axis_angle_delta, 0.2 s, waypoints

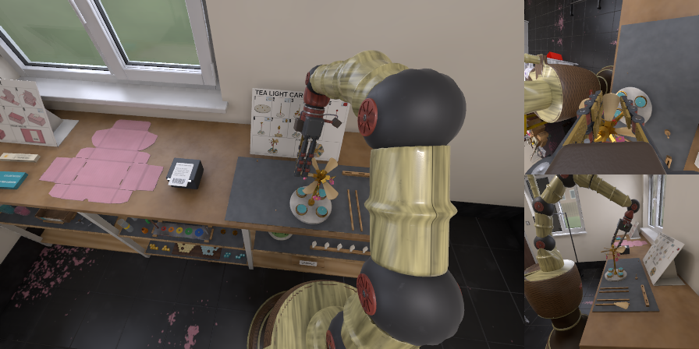R 514 75 238, -48 13 -87, 88 11 -46, 36. Base. Camera 50 195 865, 57 1 -82, 2 -100 0

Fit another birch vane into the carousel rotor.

position: -0.1 0.0 -0.1; rotation: -0.77 0.02 0.63 1.8; gripper: 0.0
base: 0.0 0.0 0.0
